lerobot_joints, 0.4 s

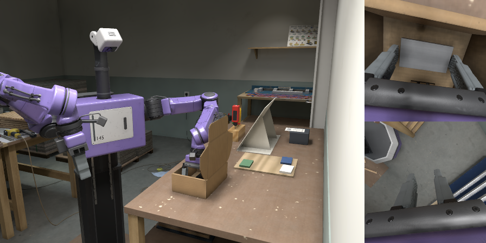R joints 143 39 38 84 110 95 -92, 554 -261 242, 1 17 -98, 100 -7 0, 34. L joints 107 68 60 122 70 75 -33, 444 227 21, 9 -19 -98, -90 -44 0, 94. Torso joints 733. Base. Camera 1372 -485 574, -80 56 -23, 58 82 -1
{"right_j1.pos": 143.1, "right_j2.pos": 38.8, "right_j3.pos": 37.7, "right_j4.pos": 83.8, "right_j5.pos": 110.1, "right_j6.pos": 95.0, "right_j7.pos": -91.8, "right_grip.pos": 36, "left_j1.pos": 107.1, "left_j2.pos": 68.0, "left_j3.pos": 60.5, "left_j4.pos": 122.2, "left_j5.pos": 69.6, "left_j6.pos": 74.5, "left_j7.pos": -32.7, "left_grip.pos": 100, "t1.pos": 732.6, "forward.pos": 0.0, "left.pos": 0.0, "turn_left.pos": 0.0}

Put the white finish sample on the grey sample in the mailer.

{"right_j1.pos": 143.2, "right_j2.pos": 38.8, "right_j3.pos": 37.6, "right_j4.pos": 83.9, "right_j5.pos": 110.1, "right_j6.pos": 95.0, "right_j7.pos": -91.7, "right_grip.pos": 36, "left_j1.pos": 115.9, "left_j2.pos": 71.4, "left_j3.pos": 63.1, "left_j4.pos": 124.5, "left_j5.pos": 73.2, "left_j6.pos": 85.3, "left_j7.pos": -38.3, "left_grip.pos": 100, "t1.pos": 732.6, "forward.pos": 0.1, "left.pos": -0.1, "turn_left.pos": 0.0}
